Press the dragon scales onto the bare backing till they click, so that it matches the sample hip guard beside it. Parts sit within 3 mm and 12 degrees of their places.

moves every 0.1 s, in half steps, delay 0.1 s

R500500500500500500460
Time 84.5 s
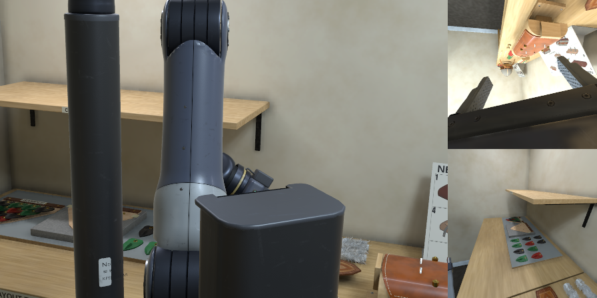C515 R541610528586551501487520597110e492515473

R498500501501502502460
R495500504505506503460
R487502513514516512460
R471504525526528523460
R457504539534538534460
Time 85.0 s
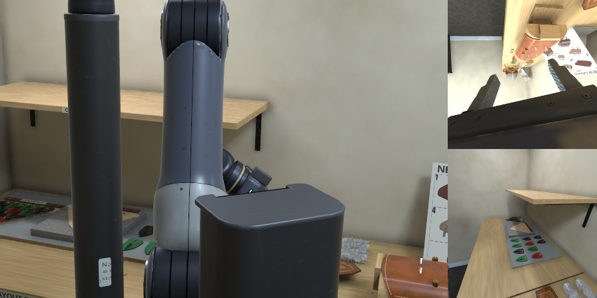C515 R539611530582557497495512599078e492516474

R444500552543546542460
R439494561544550547460
R436486571544550549466
R431474580544548552500
R426460587542546553500
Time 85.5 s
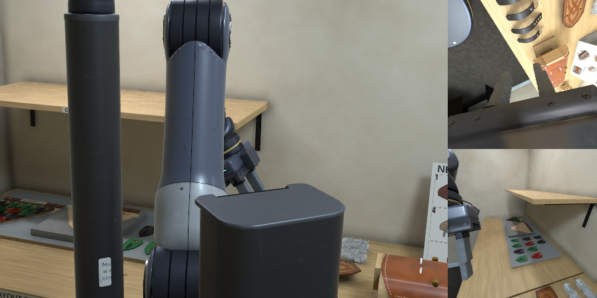C515 R522609546549587496541481589033e493516475

R422444592542544556500
R422430595540540557500
R422420595539534559500
R425414589536530558500
R437426572530524551500
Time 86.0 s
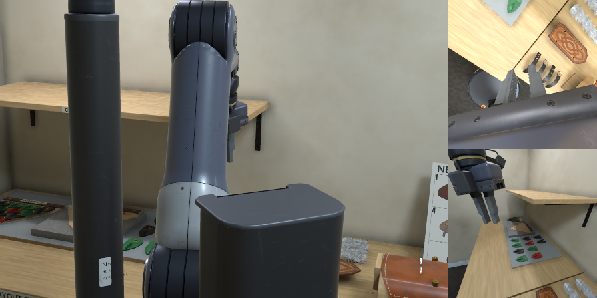C515 R501591572500598521580487559021e495517476

R457450552521516537500
R477476529512508521500
R490494510507502509500
R498502501
hold
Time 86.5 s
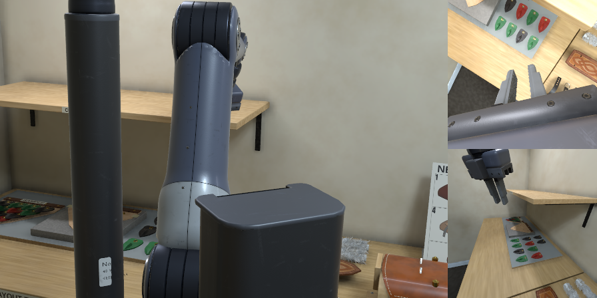C515 R492582582480591535587500549021e496517477

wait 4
R500498497
hold
hold
hold
R499502498
R499508498e501510502
R502516499e501520502
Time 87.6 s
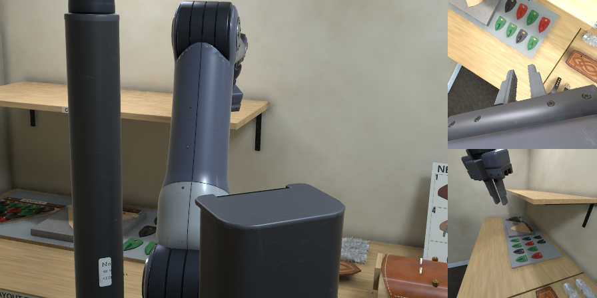C515 R492583581480591536587500549021e496517477

R502526499e501528502
R502532499e500534500
R499540498e500540500
R499546498e501542502
R502550499e500542503
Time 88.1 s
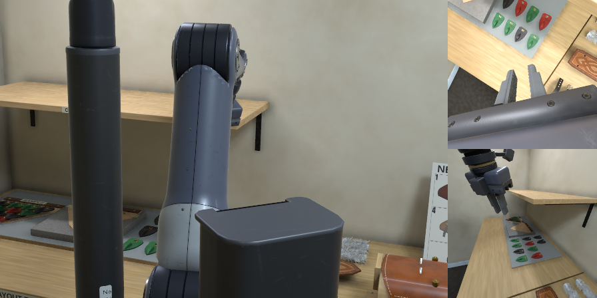C515 R492592581480591535587500549021e496525477

R502546499e501542502
R500542497e500542500
R499540498e500542500
R500540500e501542502
R502542499e501542502
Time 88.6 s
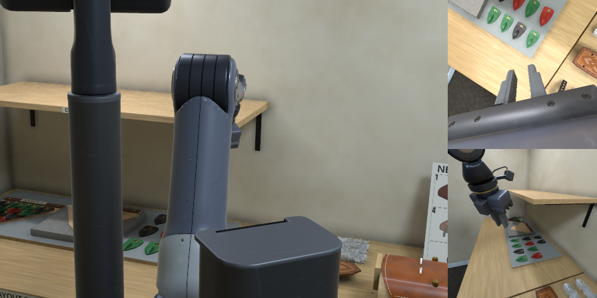C515 R492605581480591536587500549021e496537477

R502538499e500540500
R500538497e500540500
R500538497e500542500
R500540500e500542500
R500538500e501540502
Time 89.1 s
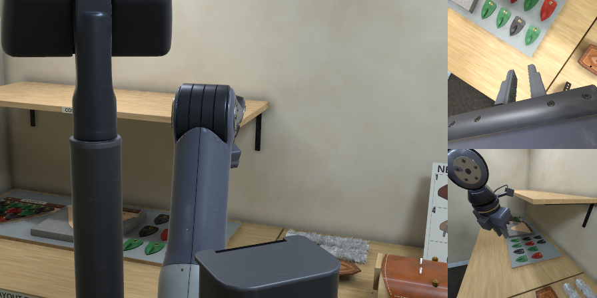C515 R492616581480591535587500549021e496548477

R499538498e500540500
R500540497e500542500
R502542499e501544502
R502542499e501542502
R500538500e500540500
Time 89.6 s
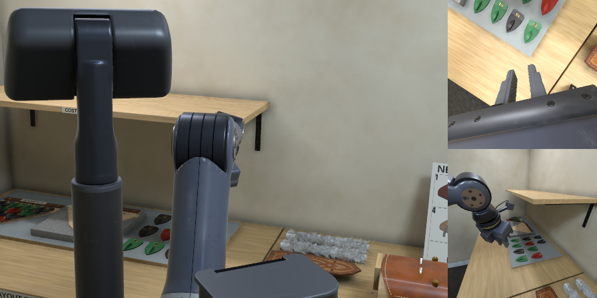C515 R492628581480591535587500549021e496560477

R499538498e500540500
R500538497e500542500
R502540499e500542500
R500540500e501542502
R500542500e501542502
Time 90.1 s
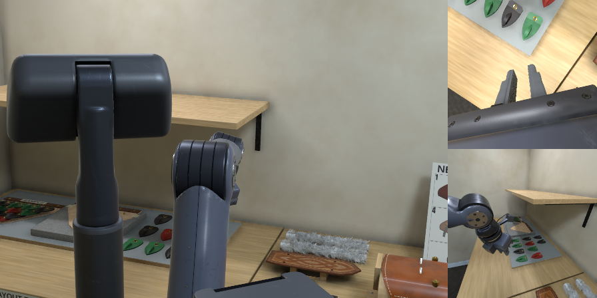C515 R492640581480591535587500549021e496573477

R502540499e500540500
R502538499e500540500
R499534498e500540500
R499530498e500540500
R502524499e500534500
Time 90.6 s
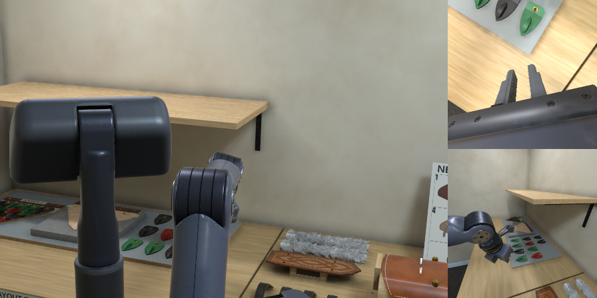C515 R492650581480591535587500549021e496584477

R502514499e500520500
hold
hold
hold
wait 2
B502503497
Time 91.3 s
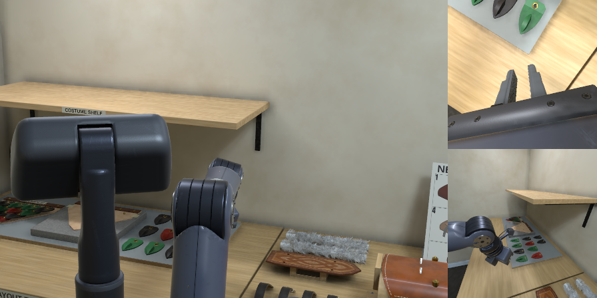C515 R492652581480591535587500549021e496587477

B506508492
B510515487
B515521481
B519526475
B523531470
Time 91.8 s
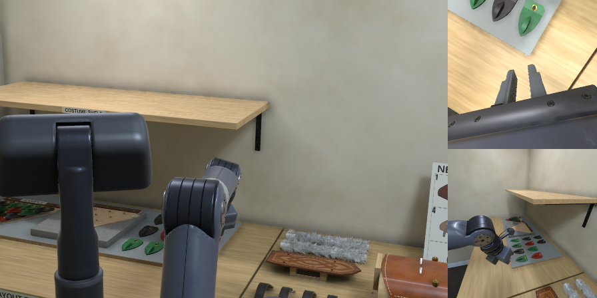C515 R491652583481591536589500546021e491587478

B527537465
B531541461
B534545457
B537547454
B539550451
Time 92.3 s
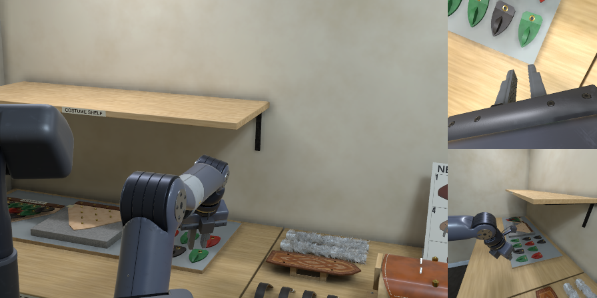C515 R487652588487591538594500533021e473587485

B541553448
B542556447
B543556446
B544556446
B543555446
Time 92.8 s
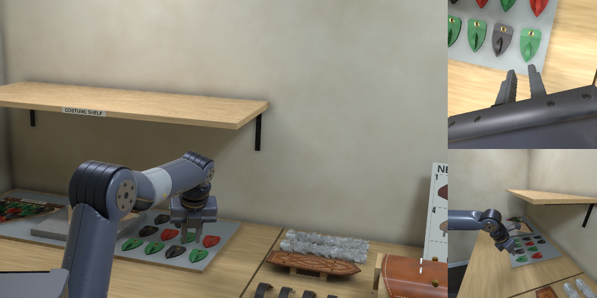C515 R484652597494591540599500514021e449587499

B541554448
B540552450
B539550452
B536546455
B533543458
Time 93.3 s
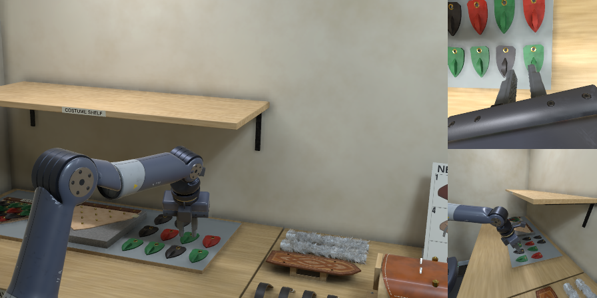C515 R482652608503591541600500492021e426587521

B530540462
B526535466
B521529472
B517524477
B513519482
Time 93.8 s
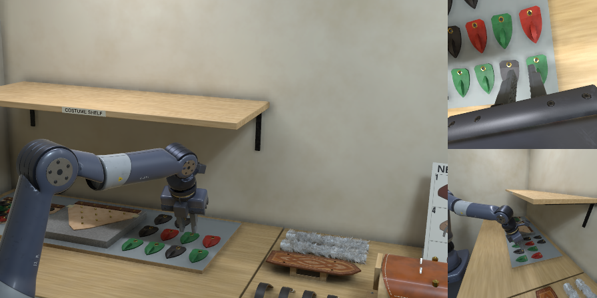C515 R482652614508591540598500480021e417587532

B509512488
B505506495
hold
hold
hold
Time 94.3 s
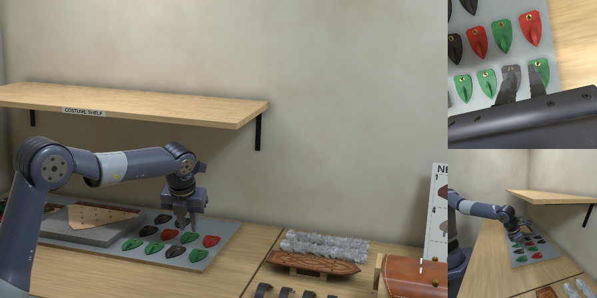C515 R482652616510591539597500476021e414587537

R503498495
R509498495498500501500
R527504512
R546514535496500501500
R552524563496500501500
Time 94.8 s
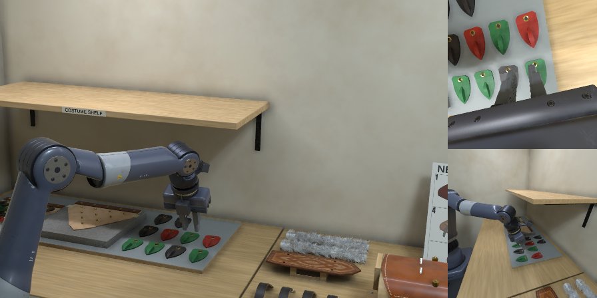C515 R485652617509592539597500477021e416588539

R552530582
R532522556498500501500
R512510521
R501500504
hold
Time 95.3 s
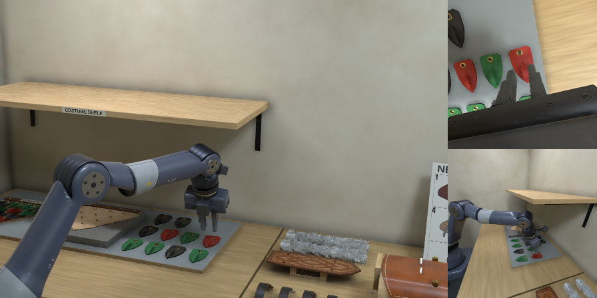C515 R495658631508593536597501477021e429600552

hold
hold
R499520496500500497500
R498542497
R498540497
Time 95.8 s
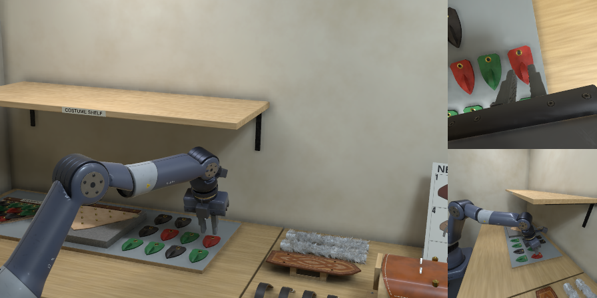C515 R495662631509593536597500477021e428600552

R499526498
R499516498
R499512498
hold
hold
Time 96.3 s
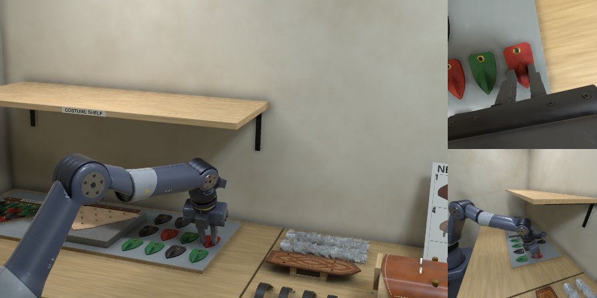C515 R495668631509593537597499477021e429600552

R500502500500500500479
hold
hold
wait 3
R499498498
R499488498
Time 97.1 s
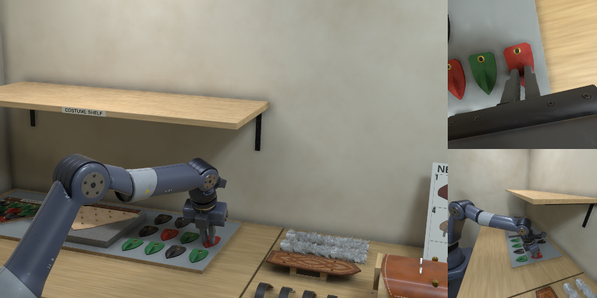C515 R495668631509593537597500477010e429600552

R486478498
R464470500501502502500
R436468502500506503500
R407468502498510504500
R387470502498508504500
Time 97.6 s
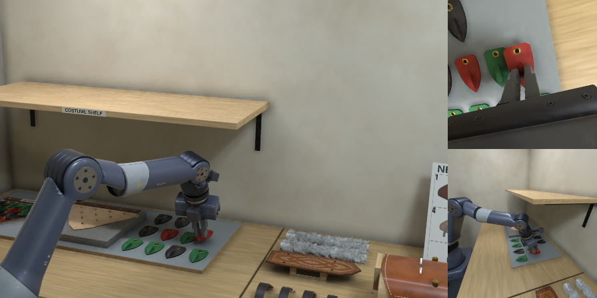C515 R487662631509593536597501474010e423596550

R380470503498506504500
R376474504497506502500
R376478504495504504500
R376480504492500503500
R379484501490498503500
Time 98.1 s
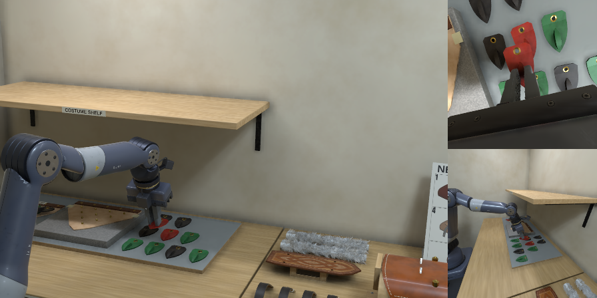C515 R454655632509594533595502468010e405586542

R377490503488498504500
R377496505487498503500
R391502504487498503500
R410506502487500503500
R440510501490500503500
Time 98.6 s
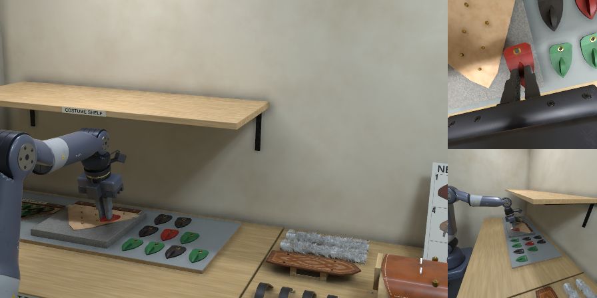C515 R421653633507597523595500469010e394584539

R472512499
R492510499
hold
hold
hold
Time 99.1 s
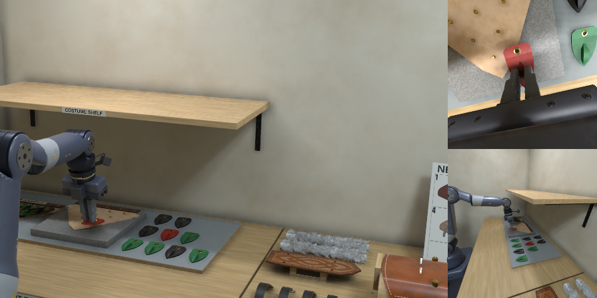C515 R413656633506598518595500469010e392584541

hold
hold
R503498500
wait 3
R487500503
R472502507500498500500
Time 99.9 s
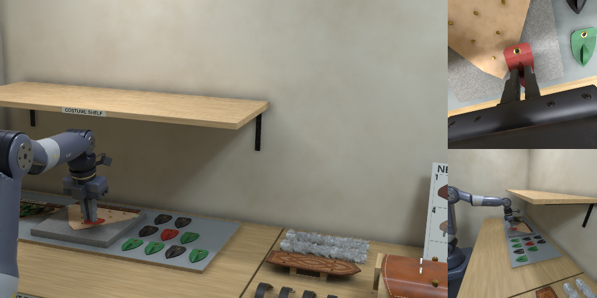C515 R413656634506598518595500469010e392584541

R463504511
R459504512498498501500
R466504509
R474506505
R487506503
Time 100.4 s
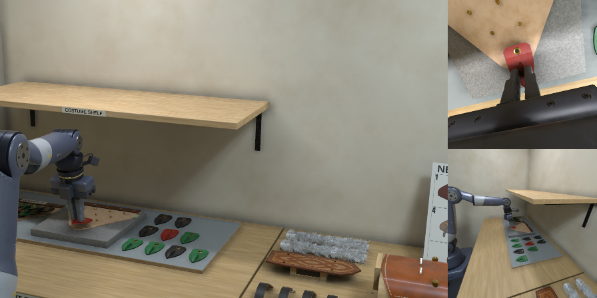C515 R403657637506598517596500471010e390585543

R496506501
R499506498
R499506498
R500506500
R502506499
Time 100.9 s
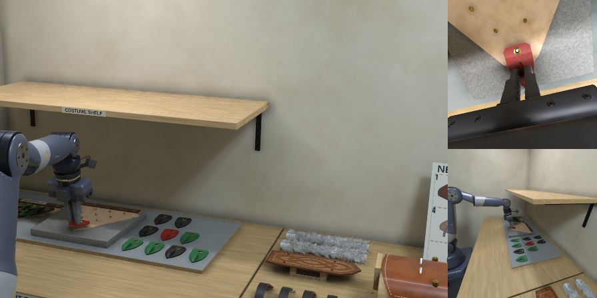C515 R402659637505598517596500471010e390585544

hold
hold
hold
R502500499500498500511
hold
hold
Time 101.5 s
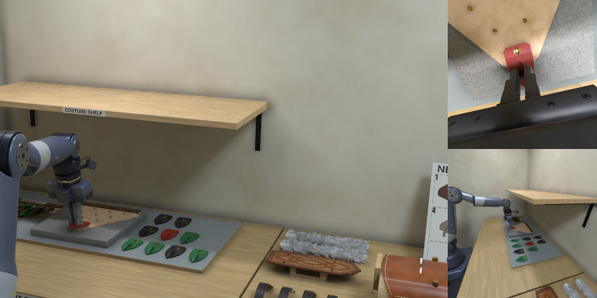C515 R402660637505598518596500471014e390585544

hold
R501496504503502500500
R506492513506502498500
R510494525512500496500
R511498537516500495500
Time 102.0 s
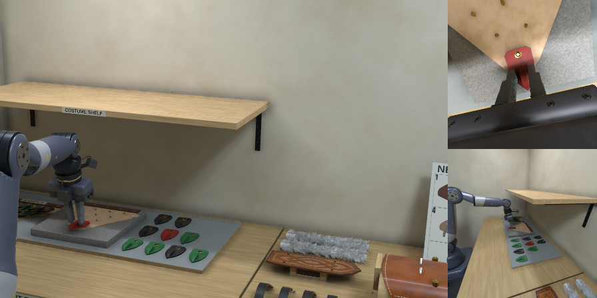C515 R403659639506598521596500471021e390585544

R511502537516502495500
R511504530515502496500
R506508518509500498500
R503512508
R501514502502500499500
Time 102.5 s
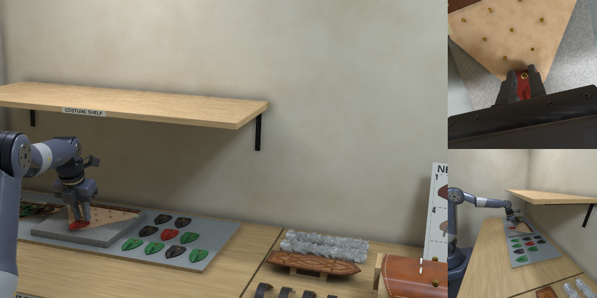C515 R405661647510594531595500470021e390586547

R500514497
R500520497
R500528497
R500530497
hold
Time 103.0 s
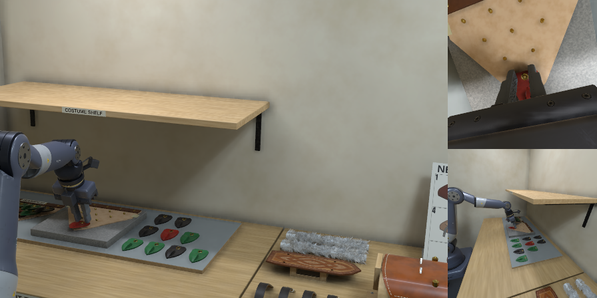C515 R405661647511594533595500470021e390586546

R502530499
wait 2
R502510499
R502492499
R502482499
R506478498
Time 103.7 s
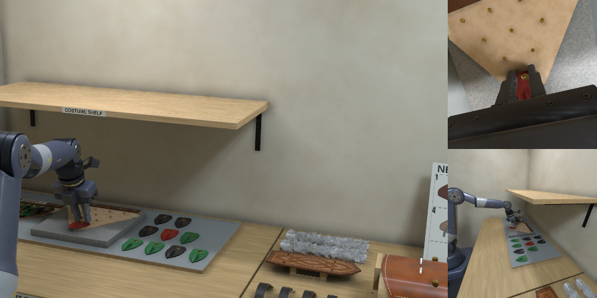C515 R405660647510594532595500470021e390586546

R526480497503502500500
R550484496
R585490494504504499500
R612496493506506498500
R623502495506506498500
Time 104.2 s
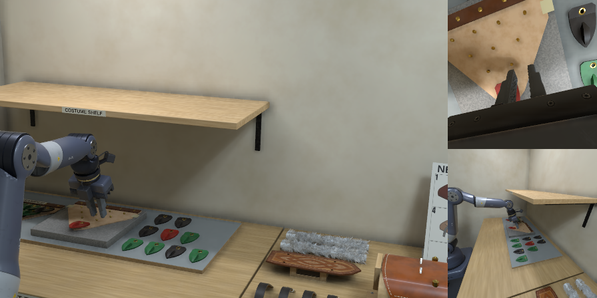C515 R419657647511593534595500468021e393586546

R623508495505506496500
R606514493505506496500
R582516494
R548518496503502498500
R519518498
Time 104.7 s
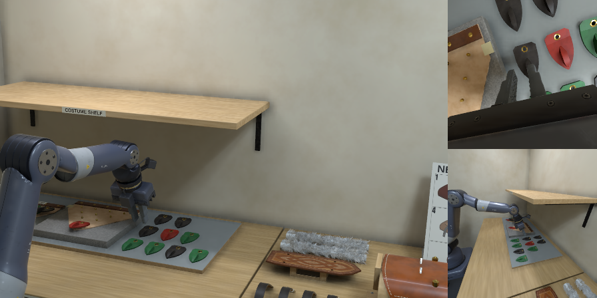C515 R447660646514592537593500464021e403588549

R504510499
hold
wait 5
R499500498
hold
hold
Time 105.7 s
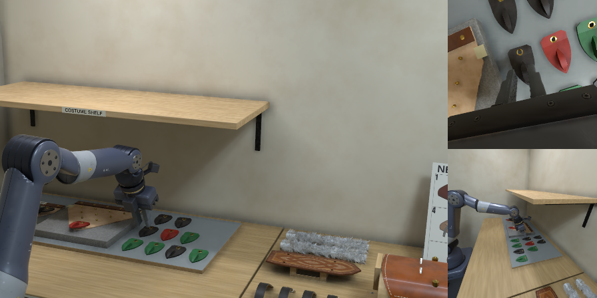C515 R448662646515591538593500463021e404589549

R500498497
hold
R500506497500502500500
R502514499500504500500
R500520500
R500520500
R502518499
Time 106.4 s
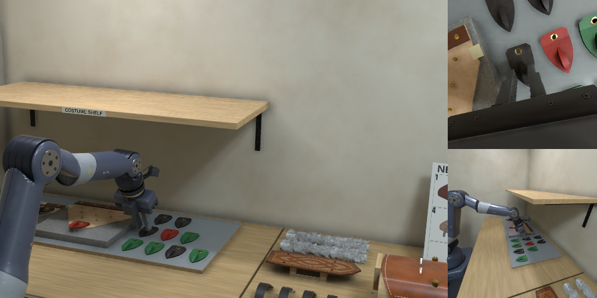C515 R448666646516591537592500462021e404589550

R500512497
hold
R499502498
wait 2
R500502500500500500479
hold
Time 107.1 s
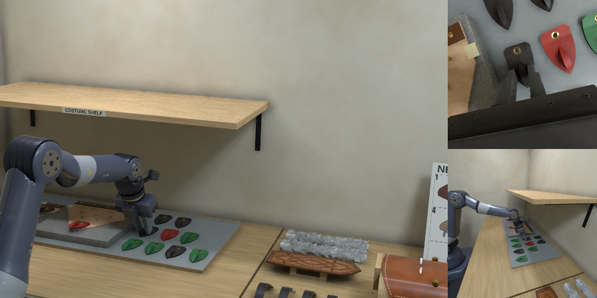C515 R448668646516591538592500462021e404589550

hold
hold
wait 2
R499494498
R499478498
R484460500498498501500
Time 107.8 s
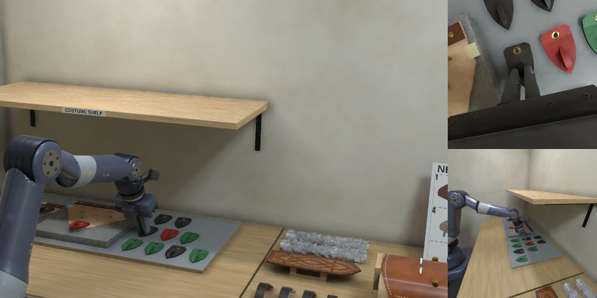C515 R448667646516591538592500462010e404589550

R460452501496496501500
R424456504492496503500
R387464505488494504500
R364476505485492507500
R354482505483492508500
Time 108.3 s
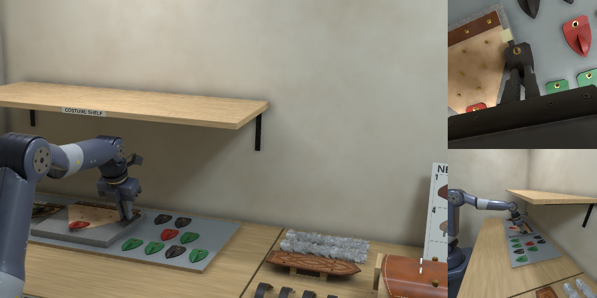C515 R432657646513594533594499465010e398587548

R368490504485494507500
R393496503489496506500
R428502503494498505500
R463508501495498504500
R487508500
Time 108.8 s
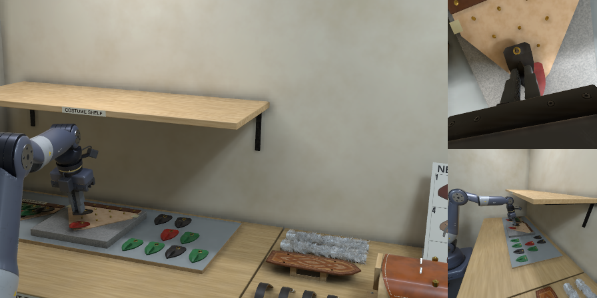C515 R401655648507597522595500469010e390588551

hold
hold
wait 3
R503500498
hold
hold
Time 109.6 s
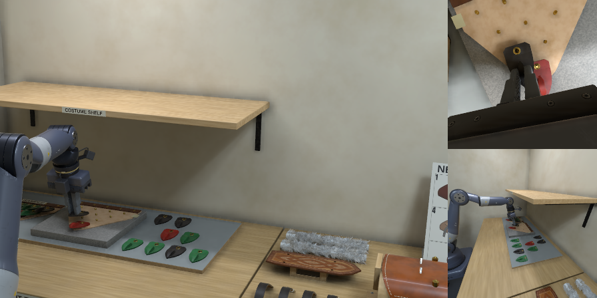C515 R399656648506598521595500470010e389588552

hold
R502502499
R502506499
R502508499502500499500
R500508497
R500506497
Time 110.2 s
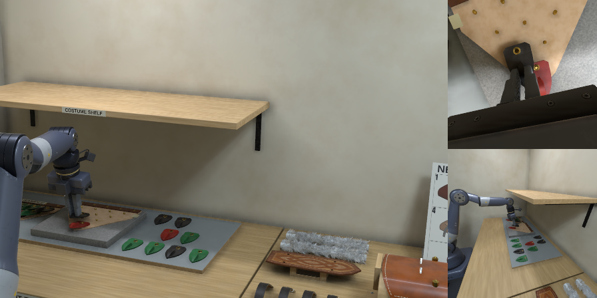C515 R399657648507598521595500470010e389588552

R500506500
R500506500
R500506497
R500504497
R502500499
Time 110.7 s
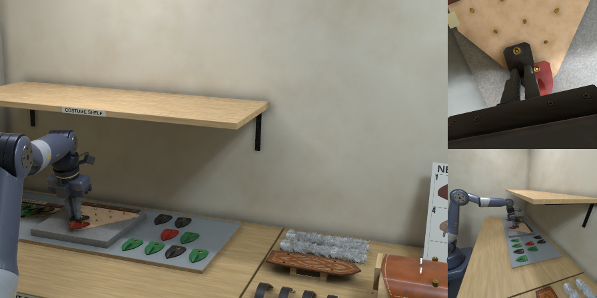C515 R399659648507597521595500470010e389588552

hold
hold
R502500499500500500511
hold
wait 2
R501496504503500500500
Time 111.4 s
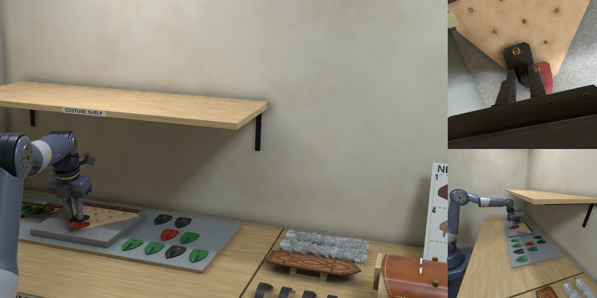C515 R399660648507597521595500470021e389588552

R506492513504500499500
R510492525510500497500
R513496536515500496500
R511502537515500496500
R511506530512500496500
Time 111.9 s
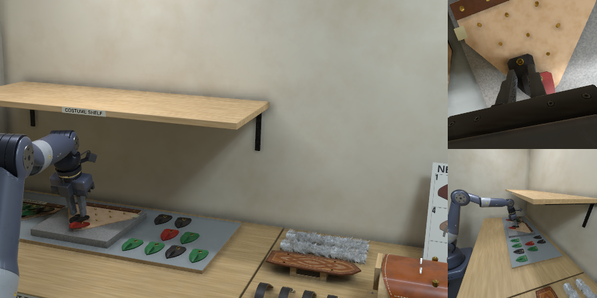C515 R401659654509595529595500470021e390589554

R506508518508500497500
R502510506
R500512500
R502514499
R502518499
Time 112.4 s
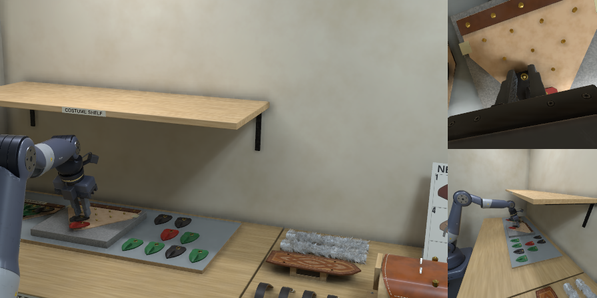C515 R402661658511594534595500470021e390590555

R500526497
R500528497
hold
hold
R502508499
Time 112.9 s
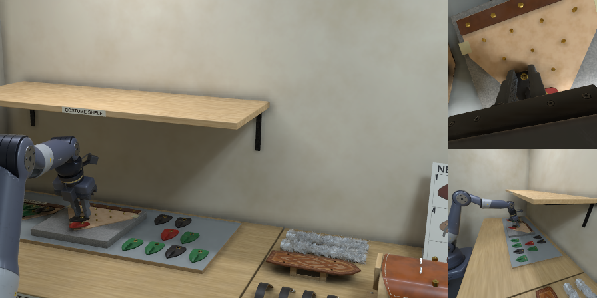C515 R402661658511593535595500470021e390590555

R502490499
R502480499
R506476495
R520478484
R539478472502500499500
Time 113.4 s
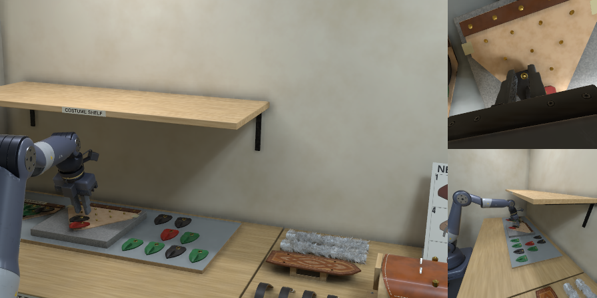C515 R403658658511594533595500470021e390590555

R565482454
R589484438502498499500
R601488431
R600494429500502497500
R601498428500504497500
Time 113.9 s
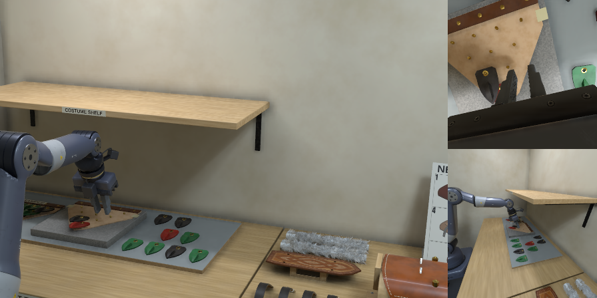C515 R422654645511593535596500471021e395585544

R602502430502504499500
R604506428502504499500
R602510430502506499500
R602512430502508499500
R598516430500508500500
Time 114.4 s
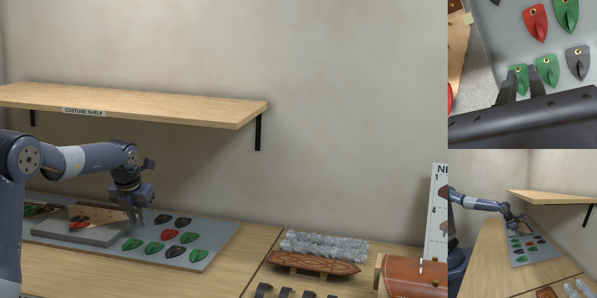C515 R450655626513592536595499467021e399583534

R584518442501506502500
R562522456503506500500
R536522474
R516518488
R505510496
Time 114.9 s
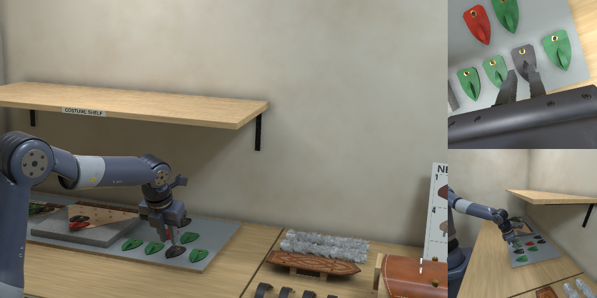C515 R470661612515592537593500462021e405583532

hold
hold
hold
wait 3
R498500501
hold
